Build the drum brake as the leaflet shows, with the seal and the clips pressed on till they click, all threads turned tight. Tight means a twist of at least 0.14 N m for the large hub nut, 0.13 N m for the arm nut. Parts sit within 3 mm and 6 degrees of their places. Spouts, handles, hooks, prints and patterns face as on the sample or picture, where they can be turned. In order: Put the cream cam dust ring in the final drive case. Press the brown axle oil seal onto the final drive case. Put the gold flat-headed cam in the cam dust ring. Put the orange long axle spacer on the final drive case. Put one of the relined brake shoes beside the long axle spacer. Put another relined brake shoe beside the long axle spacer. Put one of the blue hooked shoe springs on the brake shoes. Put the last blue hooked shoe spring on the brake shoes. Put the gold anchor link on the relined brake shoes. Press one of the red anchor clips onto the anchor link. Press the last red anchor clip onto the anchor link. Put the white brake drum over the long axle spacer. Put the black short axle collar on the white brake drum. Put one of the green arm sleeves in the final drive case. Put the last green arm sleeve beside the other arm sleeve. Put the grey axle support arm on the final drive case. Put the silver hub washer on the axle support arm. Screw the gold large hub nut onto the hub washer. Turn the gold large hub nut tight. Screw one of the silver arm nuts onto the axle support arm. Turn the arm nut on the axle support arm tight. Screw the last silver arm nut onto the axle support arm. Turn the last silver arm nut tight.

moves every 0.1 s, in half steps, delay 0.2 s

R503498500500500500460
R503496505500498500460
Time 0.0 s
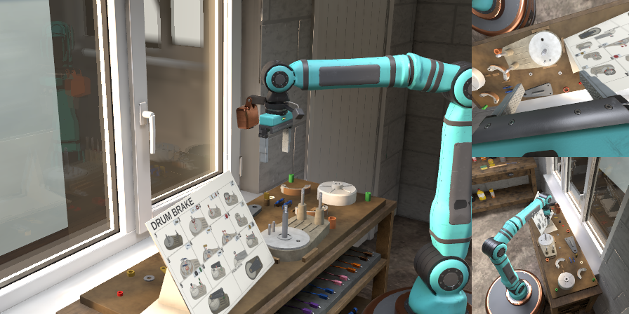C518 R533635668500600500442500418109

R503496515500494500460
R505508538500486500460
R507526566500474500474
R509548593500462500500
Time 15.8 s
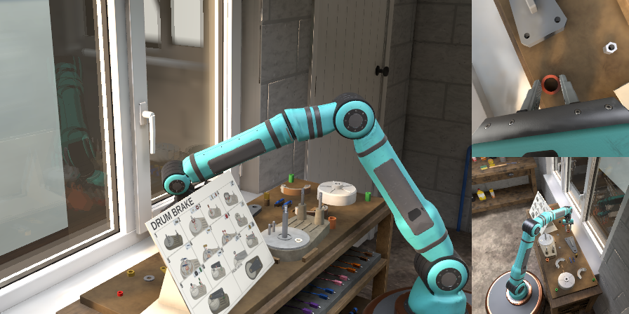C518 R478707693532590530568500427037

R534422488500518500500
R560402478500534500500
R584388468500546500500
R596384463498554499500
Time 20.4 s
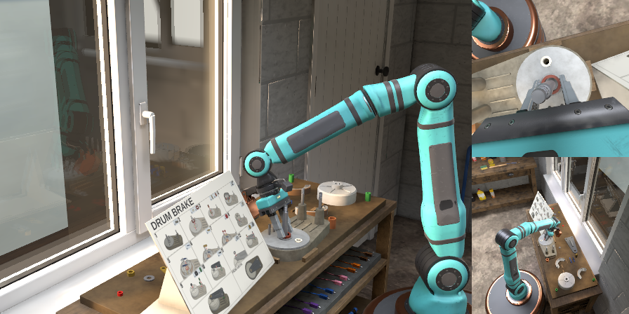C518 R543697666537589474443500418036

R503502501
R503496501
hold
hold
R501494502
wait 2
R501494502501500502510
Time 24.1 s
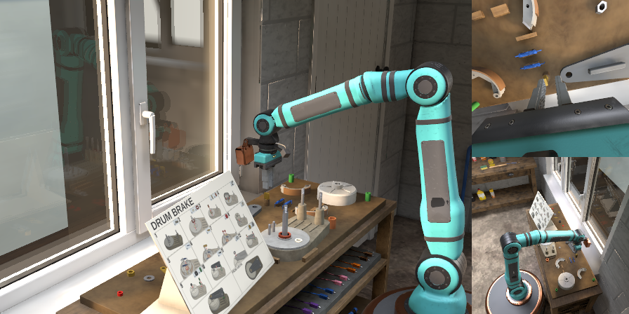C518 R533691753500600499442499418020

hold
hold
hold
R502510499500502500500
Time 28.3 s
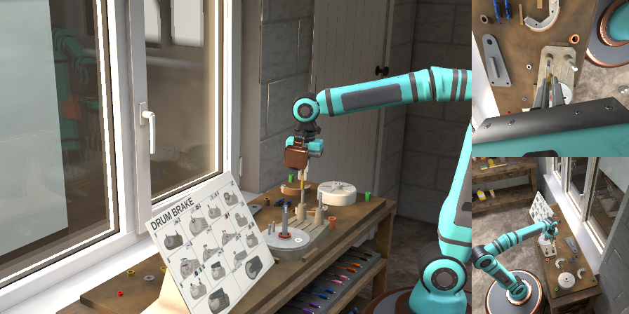C518 R558666695500600501599500487007

R491558396498406500500
R485560395500406500500
R480558392500406500500
R475558392500406500500
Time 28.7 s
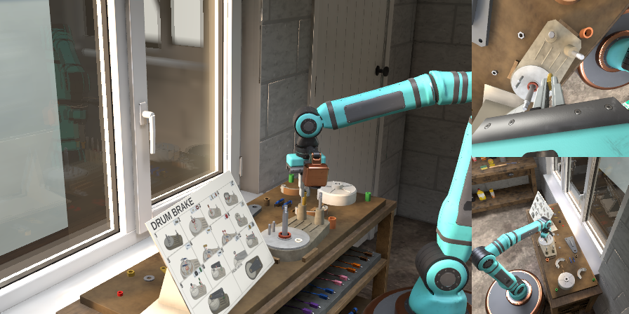C518 R557674681500600501595500532007

R473556396498410499500
R475554414498426499500
R479548435498446499500
R488532461499468501500
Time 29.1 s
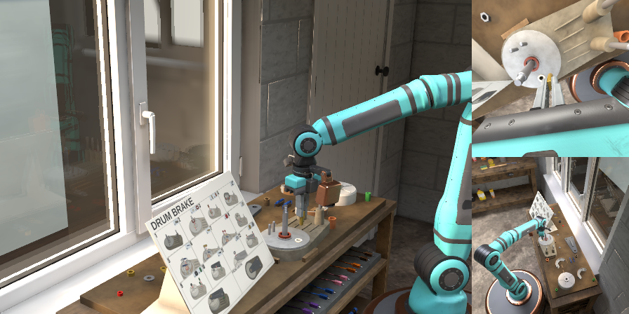C518 R552685664500600501566499576007

R495516481498484501500
hold
hold
hold
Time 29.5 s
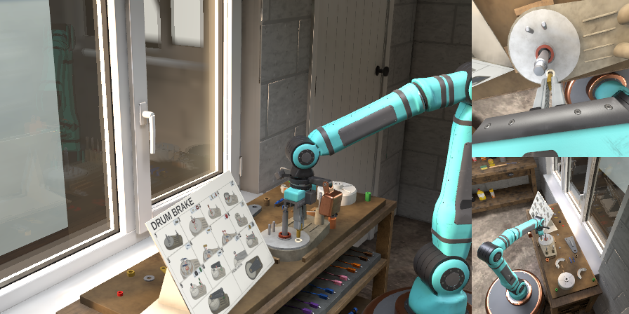C518 R551688660500600501558500582007

R503500500
R503504500499500498500
R501508502
R501510502
R501510502499500498500
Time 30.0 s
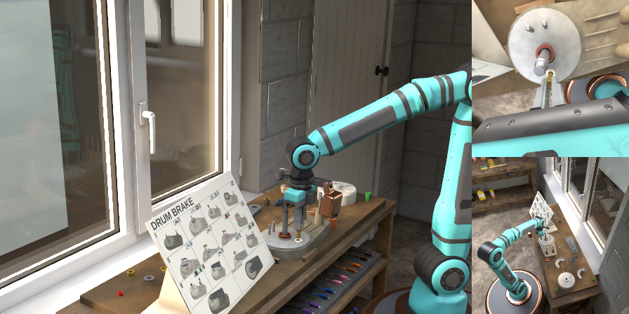C518 R551689660501600500557500582007

R502510499
R502512499
R502514499
R502522499
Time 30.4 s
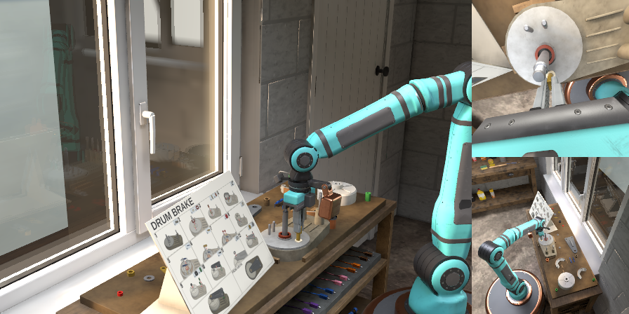C518 R551691660501600500557499582007

R503526500
R503526500
R503520500
hold
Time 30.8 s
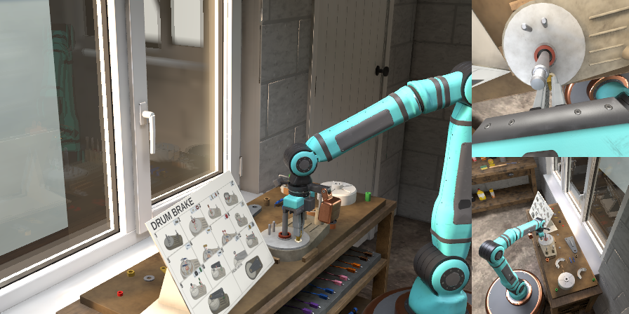C518 R551694660502600500557499582007

hold
hold
hold
R500500500500500500510
R500500500500500500509
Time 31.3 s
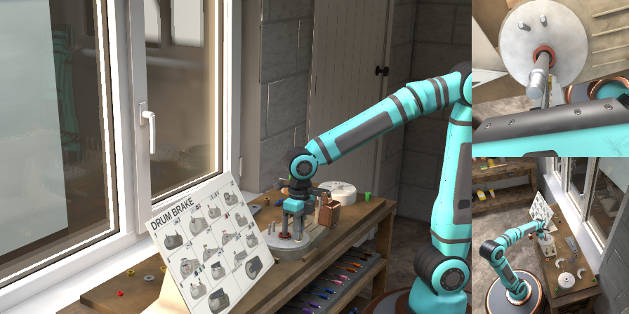C518 R551696660501600500557500582007

R502496499
R503482500
R503464500
R507444503500506500500
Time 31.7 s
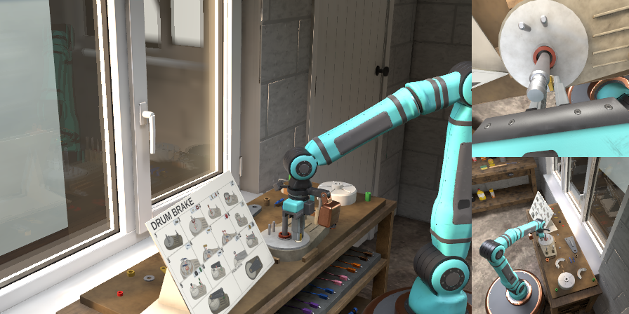C518 R551696660502600500557499582016

R514430502500516500500
R528440505501538502500
R539460506501560502522
R550484510500578500500
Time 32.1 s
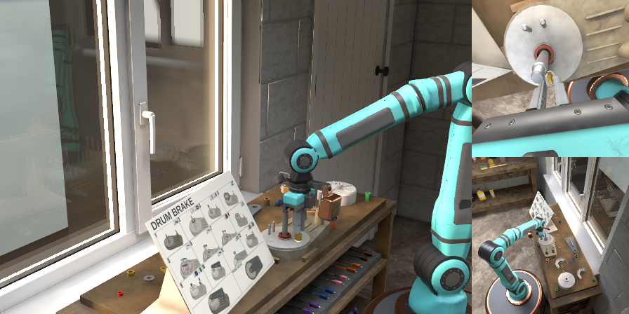C518 R552687661501600500563499577016

R554496512500588500500
R554502516500592500500
R553502517500592500500
R552504517499594502500
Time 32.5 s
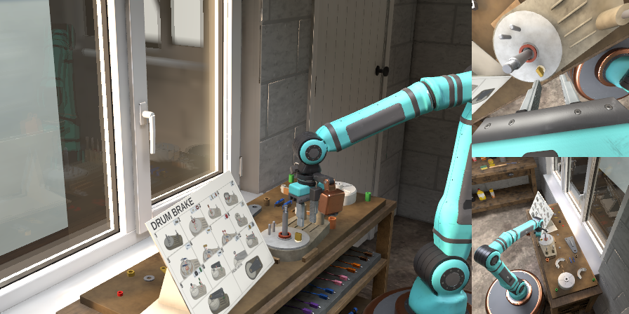C518 R559685662501600499588499548038

R550504520499594502500
R549504521500594500500
R545502522500594500500
R542504524500594500500
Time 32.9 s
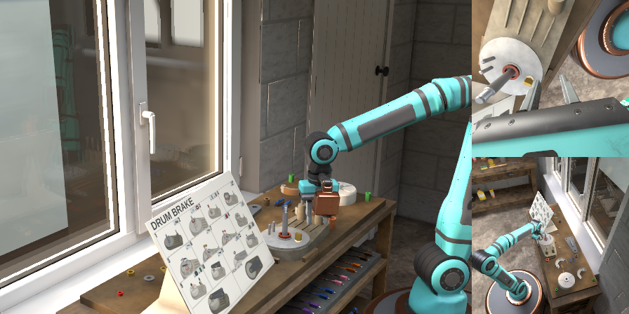C518 R567686665500600499600500498038

R540504526500594500500
R540504528500594500500
R537504528500594500500
R533504531500594500500
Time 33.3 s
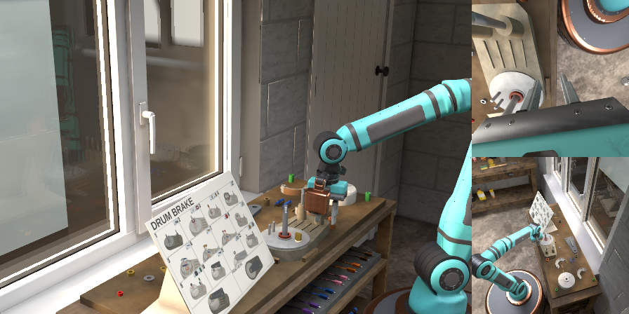C518 R573687669500600499586499449038

R531504531501594499500
R530504533503594500500
R528504535503594499500
R525504536502594501500
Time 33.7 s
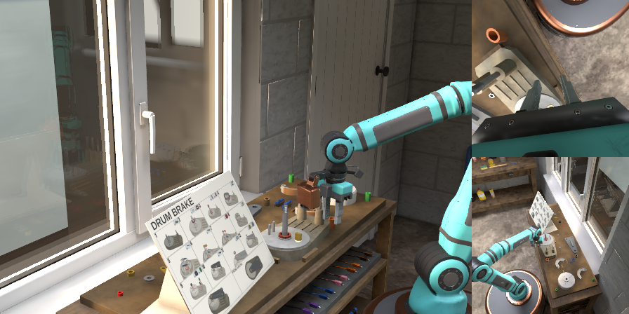C518 R579688674500600499549499413038

R523504539500594500500
R521504541500594500500
R518504541500594500500
R515504543502594500500
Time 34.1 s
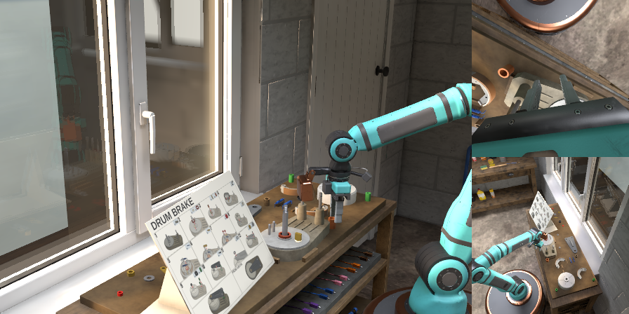C518 R582689680499600499499499400038

R513504544502594500500
R512504547502594499500
R510504546500594500500
R506504549500594500500
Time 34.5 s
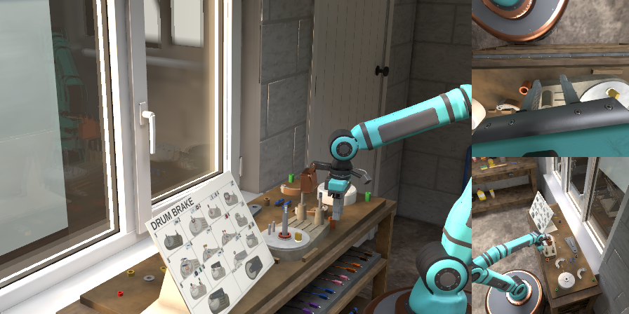C518 R585690687499600500449499414038

R504504550500594500500
R502504552501594498500
R500506555501594498500
R497508556501592498500
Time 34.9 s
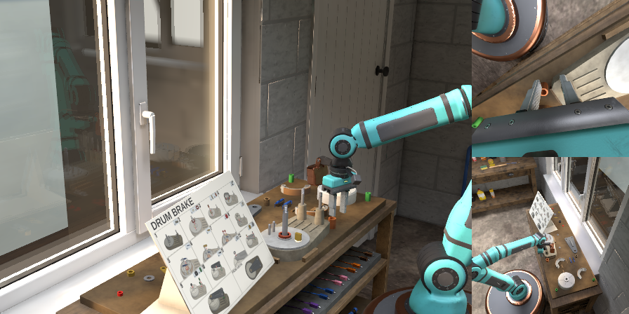C518 R585691695499600499413499450038

R496514556500590500500
R497518546500576500500
R497520536502558500500
R499514522502534500500
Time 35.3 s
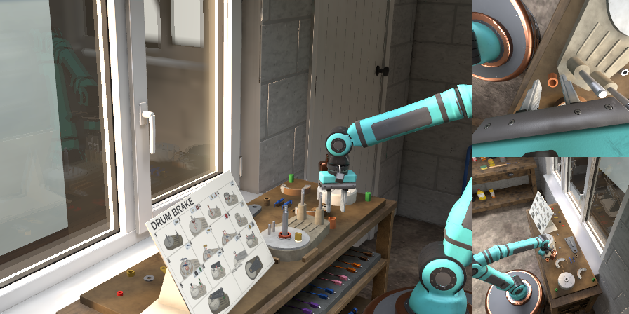C518 R585693704500600499400500504038

R499508510
hold
R502500500500502500500
hold
